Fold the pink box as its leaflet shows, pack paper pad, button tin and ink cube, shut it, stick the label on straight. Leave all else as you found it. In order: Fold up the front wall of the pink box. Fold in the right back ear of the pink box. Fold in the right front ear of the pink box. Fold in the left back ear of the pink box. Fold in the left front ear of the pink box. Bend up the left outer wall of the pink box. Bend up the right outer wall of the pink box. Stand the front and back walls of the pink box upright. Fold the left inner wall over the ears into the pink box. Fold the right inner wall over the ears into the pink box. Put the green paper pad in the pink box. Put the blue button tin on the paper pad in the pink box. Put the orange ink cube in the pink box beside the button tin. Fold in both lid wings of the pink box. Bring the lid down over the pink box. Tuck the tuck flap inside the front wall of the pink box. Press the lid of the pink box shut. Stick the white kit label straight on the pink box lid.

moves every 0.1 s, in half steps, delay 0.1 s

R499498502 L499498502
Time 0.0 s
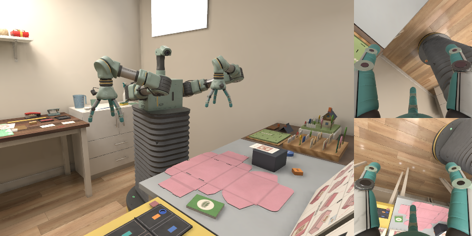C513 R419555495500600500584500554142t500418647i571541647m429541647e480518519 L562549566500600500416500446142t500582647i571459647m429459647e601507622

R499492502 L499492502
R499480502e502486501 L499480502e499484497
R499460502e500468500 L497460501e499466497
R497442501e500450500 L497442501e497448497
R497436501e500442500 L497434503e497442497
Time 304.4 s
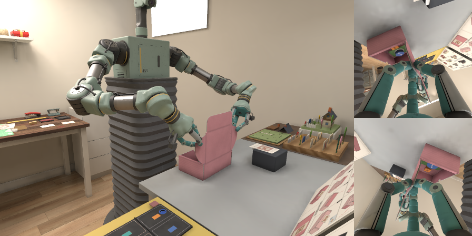C513 R520565439561571535450500587001t500490647i507504646m494505646e416525437 L569566489465571439587500451001t500510647i506496646m494494645e572525593

R493498538501548498500 L460496505497452501500
R498498542503548499500t501511494i489494493m506491495 L460496501497452501500
R502498543503548499500 L457498496497452501500
R506498544503548499500 L456498491497452501500
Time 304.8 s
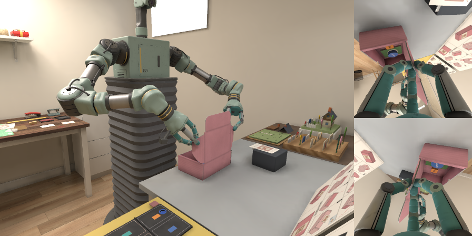C513 R518566442568571517475501597000t500490647i507503646m496504645e408526438 L565566490483572432597500476000t500510647i507497646m495495645e571526601

R511498542501548498500t501512494i490495494m506494496 L458498487497452501500
R512498538501548498500 L460498486499452502500
R515498537501550498500t501512494i491492494 L465500484499450502500
R516500533501550498500 L468500483500450500500t500489494i492509494
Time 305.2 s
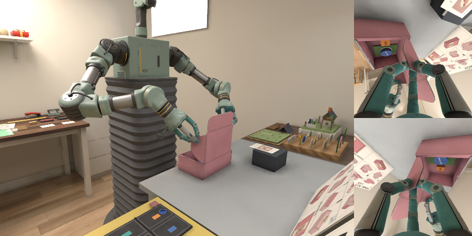C513 R519565448571571500500500600001t500490647i506505646m494503645e408532442 L560565489501571430600500502001t500510647i506495646m494496645e567532600

R519500532500550500500t501512494i492490494m507495496 L469500481500450500500
R517502531500548500500 L471502481498452499500
R508506532498540495500t500511494i493489494m510495494 L469506491495460496500
R495514534494532492500 L466514505490470492500i491508494
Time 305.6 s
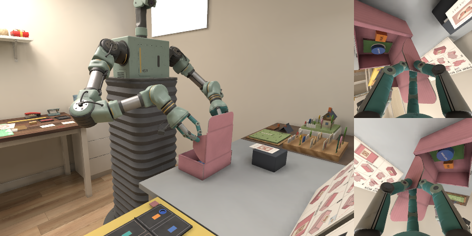C513 R521565452568570478530500595001t500489647i505506646m493503646e416542450 L556566487522571433595500531001t500511647i505494646m493497645e558543592

R484520535489524488500 L467520516489476490500
R477526535488520487500 L465526522488480487500
R478530533488518485500i491492494 L469530523488482487500
R477534530490518486500 L471534522487482489500
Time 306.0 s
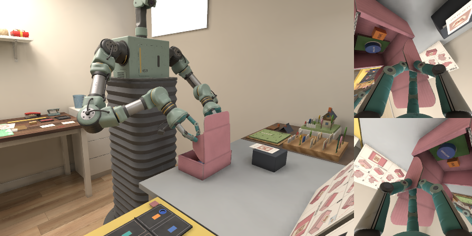C513 R519567455568565466543502590001t500489646i505505646m494503645e415549457 L552567489534566433590498543001t500510646i505494646m493497645e552549593

R478538526490518486500 L474536521485482488500
R479540524490518486500 L476540521485482488500
R480542521490518486500 L478542520485482488500
R481544519490518486500 L481544519485482488500
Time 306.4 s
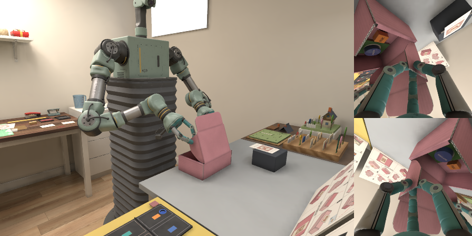C513 R516571459569557456552503585001t500490646i505506646m494504645e410555466 L549572492545557431585496553001t500510646i505494646m494496645e543555597

R483544518490518486500 L483544518484482490500
R484544516490516486500 L484542516486482491500
R488532511493512489500 L487532512
R493520508 L493520508495492496500
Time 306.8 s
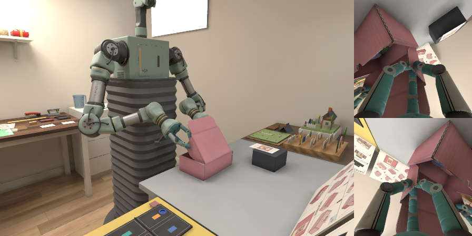C513 R513577461569548446560503580000t500490646i506505646m494504645e406560475 L546578495555548432579497561000t500510646i506494646m494496645e534560602

hold
L499504502
hold
hold
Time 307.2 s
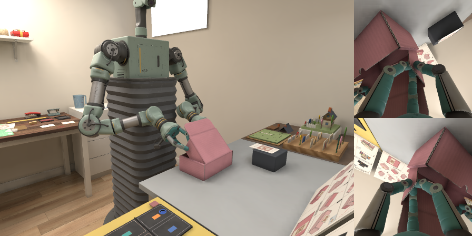C513 R512579462569545443563502578000t500490646i506505646m495504645e405561478 L546580496558545432577497564000t500509646i506494646m494496645e531561603

Lt500495498i495504497m504503498
Lt500501500i499500500m501500500
R500502500 Lt500501500i501499500m499499500
Lt500502500i502499500m498499500
Lt500503499i503499499m497498499
Lt500507500i507497500m493497500
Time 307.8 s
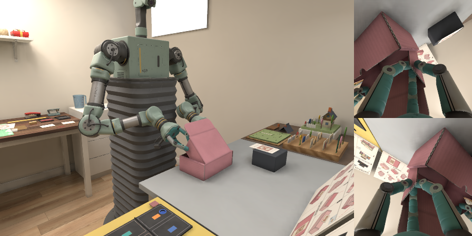C513 R512580462569545443563502578000t500490646i506505646m494504645e405561478 L546580496558546432577497564005t500512647i507493647m493494646e531562603

Lt500506500m492497501
Lt500503500i506498500m494498501
Lt500501500i503500500
Rt501510496m509493494
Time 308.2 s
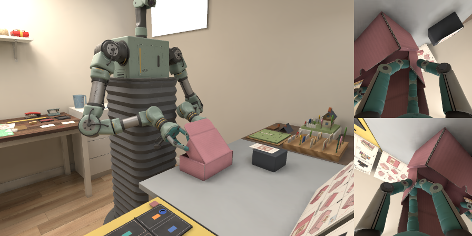C513 R512580462569545443563502578000t500490646i506505646m494504645e404561478 L546580496558546432577497564018t500518646i514491647m486491646e531561603

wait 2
L489490513
L471476534
L464454560
L475432578
